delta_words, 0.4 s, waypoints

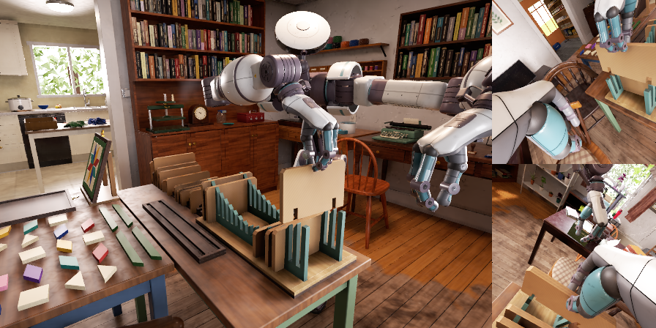R 172 186 704, -1 100 0, 59 1 -80, 8, tips 20 44 154, 30 73 154, 7 72 154. L 355 207 515, 0 100 0, 97 0 23, 17, tips 19 -40 153, 30 -78 155, 6 -78 155. Base. Camera 487, 0 26 97, 100 1 0

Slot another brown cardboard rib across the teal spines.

R down 80 away 1 tipaway 4 ccw 2 close 8t500510497i500495499m500493497 L right 0 close 1t500500500i500500500m500500500 B500500500
